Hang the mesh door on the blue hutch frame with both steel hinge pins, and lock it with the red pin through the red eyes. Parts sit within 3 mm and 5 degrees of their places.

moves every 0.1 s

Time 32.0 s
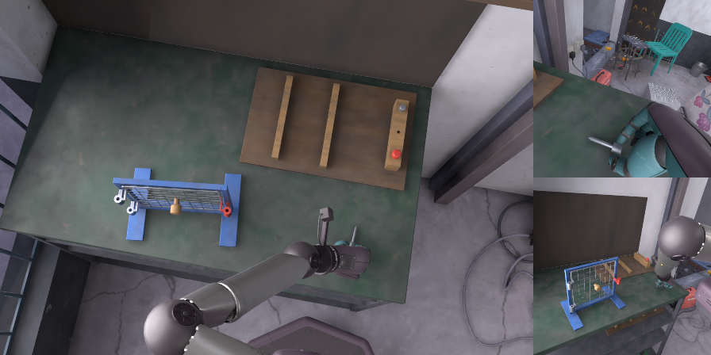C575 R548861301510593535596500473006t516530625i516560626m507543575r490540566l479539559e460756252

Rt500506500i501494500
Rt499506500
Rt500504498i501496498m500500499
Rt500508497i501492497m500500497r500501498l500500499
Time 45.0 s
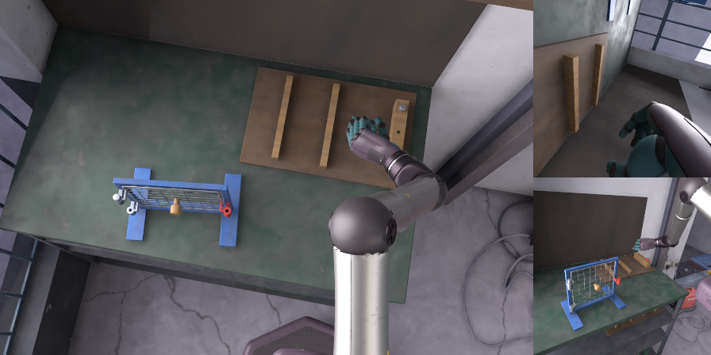C575 R556828368507542590400500507021t515521625i515572626m506543574r490540566l479539560e534732289

R562530526
R558531526
R552530525
R540527522
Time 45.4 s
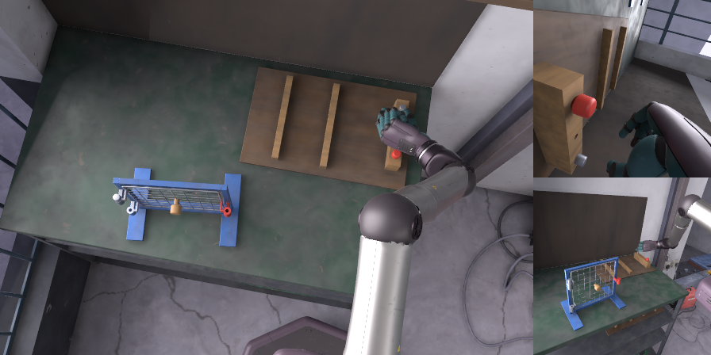C575 R574838377506543590400500507021t515521625i515572626m506543574r490540566l479539560e548747294

R528522518
R516514511
hold
hold
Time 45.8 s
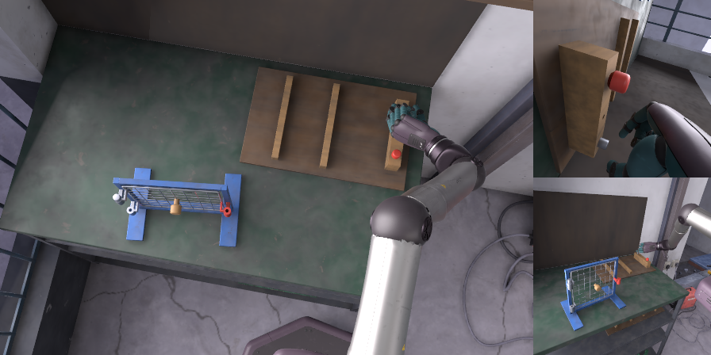C575 R580843381507542590400500507021t515521625i515572626m506543574r490540566l479539560e554756295

hold
hold
R500499499500499500500
hold
R500502501t500506500i500494500
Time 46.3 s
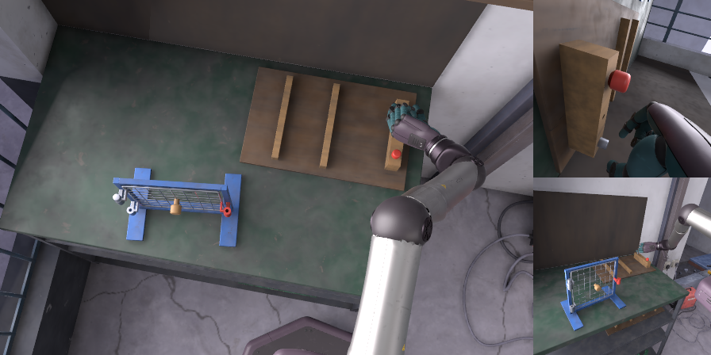C575 R580843381506542590400500507021t515521625i515572626m506543574r490540566l479539560e554757295

R500509503
R500514505t500506500i500494500
R500516504t500505500i500493500
R500512502501500500500t500505500i500494500
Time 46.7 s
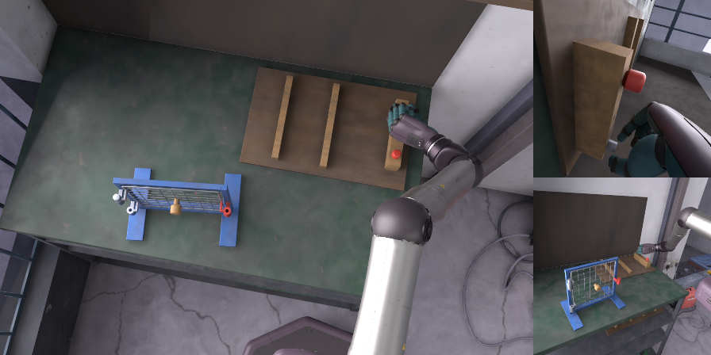C575 R580847383506542590400500507010t515529625i515564626m506543574r490540566l479539560e555760295

R500507500t500505500i501493500
Rt500505500i501493500
Rt500505500i501493500
Rt500502499i500496499
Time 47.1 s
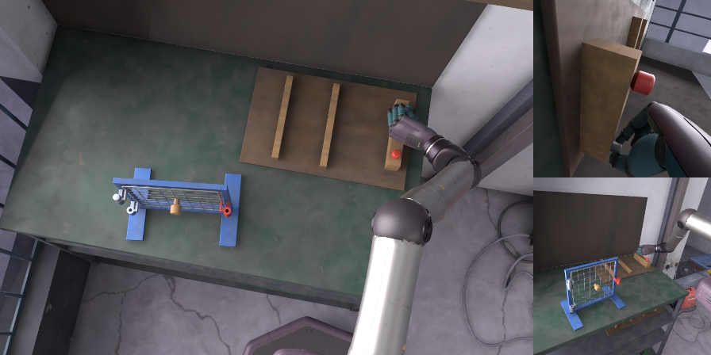C575 R580848383506542591400500507004t515533625i516559627m506543574r490540566l479539560e556762295

Rt501507498i501493497m500500499r500500499l500500499
Rt501511496i502489495m500500497r500500497l500500497
Rt501513496i502489496
R500495499t501513496i502488496m500500497r500500497l501500497
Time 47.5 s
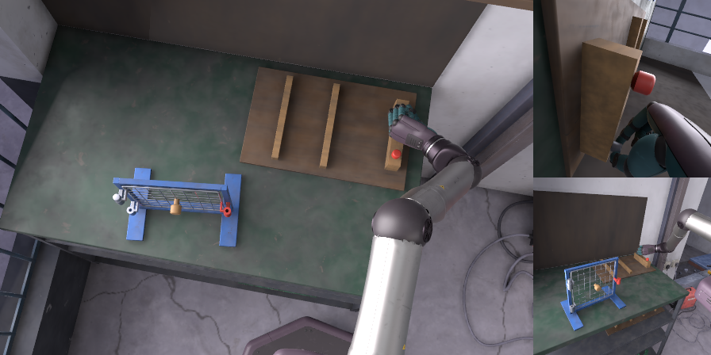C575 R580848383506542591400500507002t515534624i516558625m506544572r490540563l479539557e556762295

R500487499m500500497r500500497l501501498
R499474498m500500497l501501498
R498459495m500500497r500500497l500500498
R492448489
